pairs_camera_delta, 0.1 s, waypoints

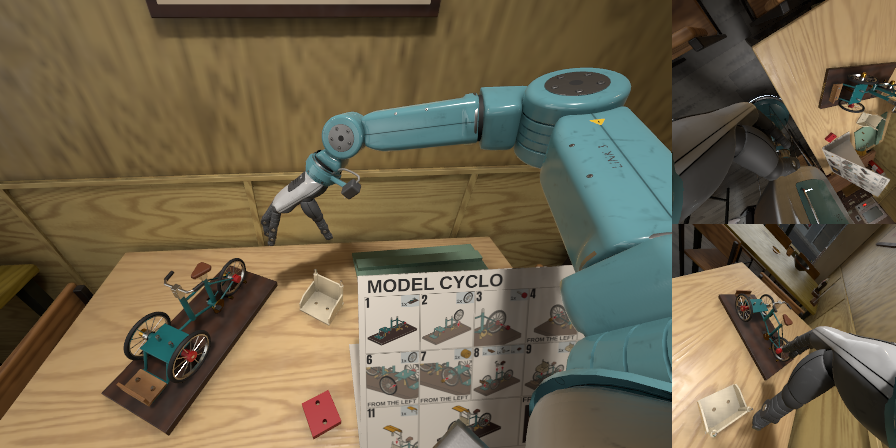R -73 24 561, 7 78 62, -100 6 3, 96, tips 15 -10 124, 24 104 125, 6 104 126. L -496 286 197, 95 -20 24, 0 -78 -62, 9, tips 15 -30 124, 15 -64 126, 6 -43 74. Base. Head -36 39. Camera 593, 0 -78 -62

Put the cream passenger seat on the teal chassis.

R: position x=+1 y=+1 z=-2 rotation rx=+0.2 ry=+4.2 rz=+3.4 grip=-1 thumb thumb_x=+0 thumb_y=+0 thumb_z=+0 index index_x=+0 index_y=+0 index_z=+0 middle middle_x=+0 middle_y=+0 middle_z=+0 | L: position x=+0 y=+0 z=+0 rotation rx=+0.3 ry=+0.7 rz=-0.2 grip=-1 thumb thumb_x=+0 thumb_y=+0 thumb_z=+0 index index_x=+0 index_y=+1 index_z=+0 middle middle_x=+0 middle_y=+0 middle_z=+0 | base forward=+0 left=+0 turn_left=+0.0 | head pan=+0.1 tilt=+0.0
